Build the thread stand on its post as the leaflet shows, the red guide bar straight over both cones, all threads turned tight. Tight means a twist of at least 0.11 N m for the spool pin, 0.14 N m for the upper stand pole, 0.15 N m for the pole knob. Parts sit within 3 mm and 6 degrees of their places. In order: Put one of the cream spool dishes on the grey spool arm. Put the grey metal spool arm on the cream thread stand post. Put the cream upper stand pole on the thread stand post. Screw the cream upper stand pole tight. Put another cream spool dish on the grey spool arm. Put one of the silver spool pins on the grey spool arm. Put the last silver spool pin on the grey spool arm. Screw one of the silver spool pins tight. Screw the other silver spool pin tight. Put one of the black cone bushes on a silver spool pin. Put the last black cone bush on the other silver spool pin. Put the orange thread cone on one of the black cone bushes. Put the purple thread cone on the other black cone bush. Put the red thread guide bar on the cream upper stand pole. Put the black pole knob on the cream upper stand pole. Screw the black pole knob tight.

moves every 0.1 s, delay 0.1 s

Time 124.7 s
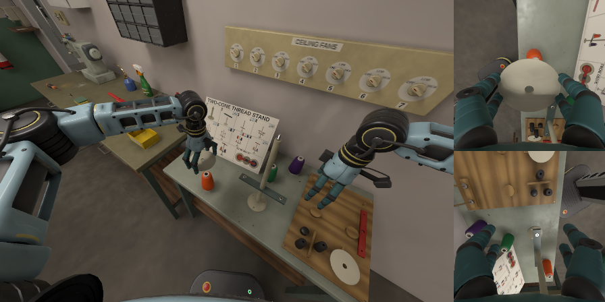C547 R572602307495600503437499422105t518440631i519560631m481560631r481440631e624539250 L477609341500600500556500583086t519551632i519449632m481448632r481551632e412547300

R532544462500507500500 Li502521500m502525500r502478500
R530543459500508501500 Li502521500m502525500r502478500
R529544457500508501500e498531440 Li502521500m502525500r502478500
R529544456500508500500e492521442 Li502521500m502525500r502478500
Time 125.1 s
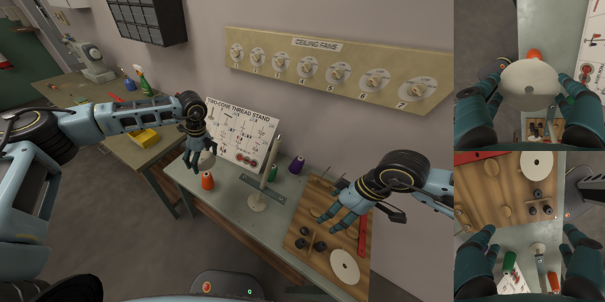C547 R584618295493600504430498428105t518440631i519560631m481560631r481440631e629554231 L477609341500600500556500583086t519551632i519449632m481448632r481551632e412547300

R529544456500508500500e488512444 Li502521500m502525500r502478500
R529543457500508500500e486504449 Li502521500m502525500r502478500
R528543457501507500500e485496452 Li502521500m502525500r502478500
R528543457501507500500e484494459 Li502521500m502525500r502478500
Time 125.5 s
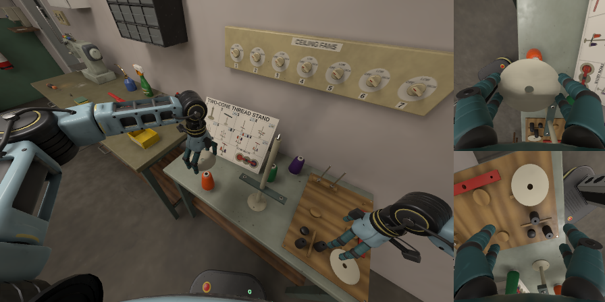C547 R594633281492600505424497435105t518440631i519560631m481560631r481440631e625560211 L477609341500600500556500583086t519551632i519449632m481448632r481551632e412547300

R526543461501507500500e488491473 Li502521500m502525500r502478500
R522542466500506500500e495487488 Li502521500m502525500r502478500
R514531477e500489499 Li502521500m502525500r502478500
R507517487500502499500e502491502 Li502521500m502525500r502478500
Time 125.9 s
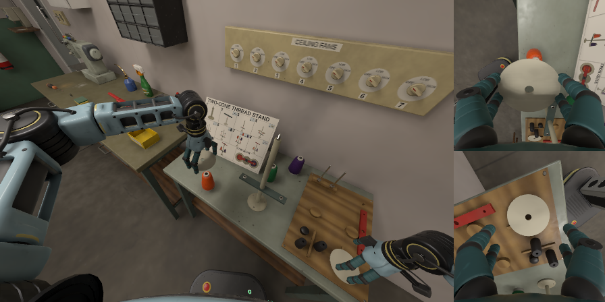C547 R603648269492599506419497441105t518440631i519560631m481560631r481440631e621557200 L477609341500600500556500583086t519551632i519449632m481448632r481551632e412547301

Re501497503 Li502521500m502525500r502478500
Li502521500m502525500r502478500
Li502521500m502525500r502478500
Li502521500m502525500r502478500
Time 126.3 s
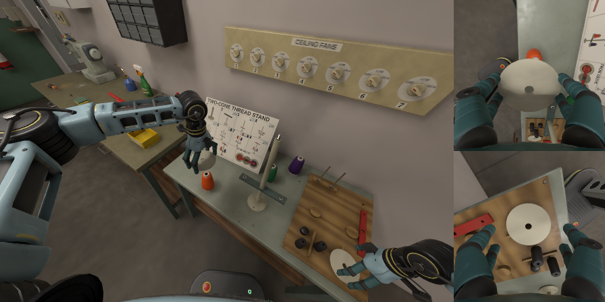C547 R604651267492600506419497442105t518440631i519560631m481560631r481440631e621555200 L477609341500600500556500583086t519551632i519449632m481448632r481551632e412547300

Li502521500m502525500r502478500
R499499500 Li502521500m502525500r502478500
R499500501 Li502521500m502525500r502478500
Li502521500m502525500r502478500
Li502521500m502525500r502478500
Li502521500m502525500r502478500
